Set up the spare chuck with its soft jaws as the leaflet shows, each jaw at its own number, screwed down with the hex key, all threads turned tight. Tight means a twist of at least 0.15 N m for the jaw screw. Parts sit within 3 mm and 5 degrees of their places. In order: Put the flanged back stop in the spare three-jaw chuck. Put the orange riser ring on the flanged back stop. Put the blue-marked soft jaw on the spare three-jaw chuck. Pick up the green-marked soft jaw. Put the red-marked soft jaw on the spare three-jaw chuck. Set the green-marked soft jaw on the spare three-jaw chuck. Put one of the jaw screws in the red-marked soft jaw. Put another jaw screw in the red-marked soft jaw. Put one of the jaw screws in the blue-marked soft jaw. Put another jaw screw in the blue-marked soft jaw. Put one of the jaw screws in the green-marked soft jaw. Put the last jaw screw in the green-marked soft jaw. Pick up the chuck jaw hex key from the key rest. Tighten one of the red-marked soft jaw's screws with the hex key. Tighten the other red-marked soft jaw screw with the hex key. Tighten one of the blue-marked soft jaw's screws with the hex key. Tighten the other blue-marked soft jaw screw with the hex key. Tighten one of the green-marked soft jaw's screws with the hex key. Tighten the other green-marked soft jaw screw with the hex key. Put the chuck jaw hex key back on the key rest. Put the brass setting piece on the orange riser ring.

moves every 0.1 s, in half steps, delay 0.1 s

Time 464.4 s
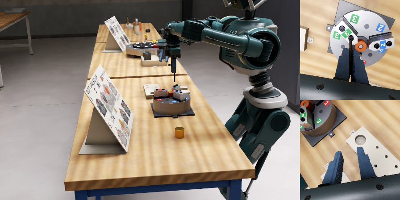C518 R516615789474577442409501541026e595577860 L528616731500600500541499409006e546552659

L504494496499384499500e510474501
L503498497500382500500
L504500498500382500500e510472504
L504500498500382500500
L506500500500384500500e513470509
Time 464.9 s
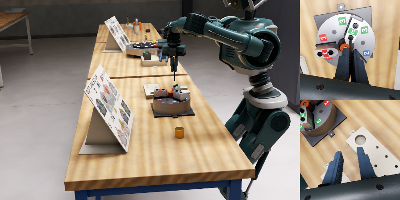C518 R516615789474577442409501541026e595577860 L529615730500600499600500507006e548545659

L506500500500384500500
L504498501500384500500e515468513
L504500504500384500500
L503500506500382500500e516466520
L502500504500382500500
